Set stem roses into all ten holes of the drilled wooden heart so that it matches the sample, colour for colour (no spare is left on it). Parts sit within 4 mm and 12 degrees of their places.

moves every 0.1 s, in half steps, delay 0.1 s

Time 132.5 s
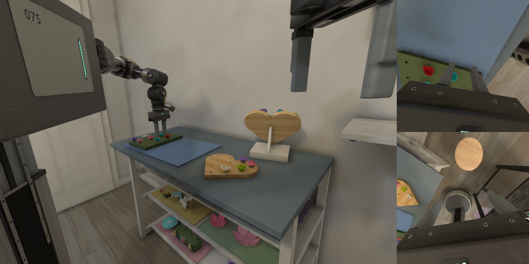C515 R537505305500600500504500400110e488423268 L442567493500600499440500420038e390477516

L420504588502496500500
L428506582
L439508568
L458514548
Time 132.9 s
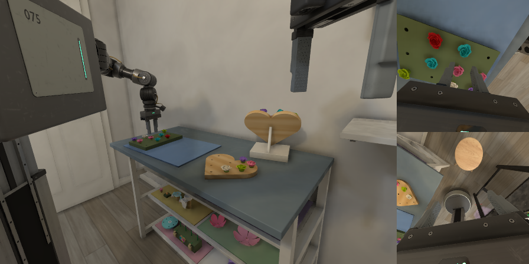C515 R537505305500600500505500400110e488423268 L427568509500600500442500419038e373473512

L482520523
L499520506
L504512499
L502506499
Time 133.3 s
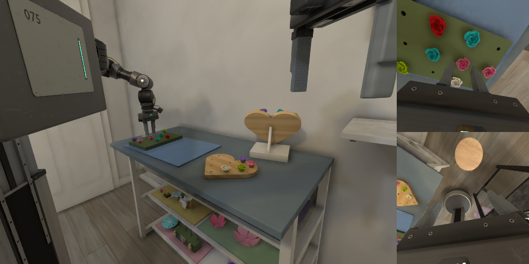C515 R537506305500600500505500400110e488423268 L425572512500600500442500419038e372473511

hold
hold
hold
hold
L500512500
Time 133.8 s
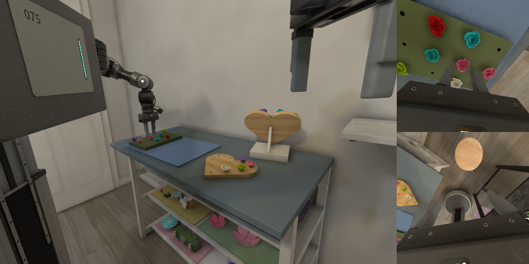C515 R537506305500600500505500400110e488423268 L425572512500600500442500419038e372473511

L500524500
L498530500
L500526500500500500485
L500518500
